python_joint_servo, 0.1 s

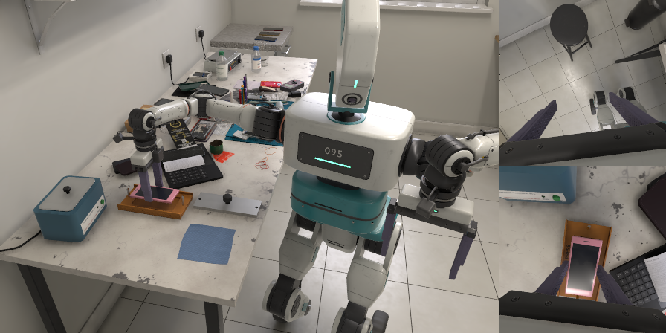R joints 111 109 -99 110 -92 103 77, 269 -550 56, 0 0 -100, -97 -26 0, 71. L joints -21 128 45 116 129 -89 48, 350 267 210, 0 0 -100, 0 -100 0, 128. Torso joints 205. Base. Camera 1065 264 854, -73 -41 -54, -49 87 -1
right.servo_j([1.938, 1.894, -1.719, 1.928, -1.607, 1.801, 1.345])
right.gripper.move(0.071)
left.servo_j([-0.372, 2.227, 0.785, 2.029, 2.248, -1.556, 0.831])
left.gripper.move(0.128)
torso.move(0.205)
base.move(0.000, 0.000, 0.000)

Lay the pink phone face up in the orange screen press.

right.servo_j([1.910, 1.906, -1.755, 1.934, -1.623, 1.738, 1.340])
right.gripper.move(0.056)
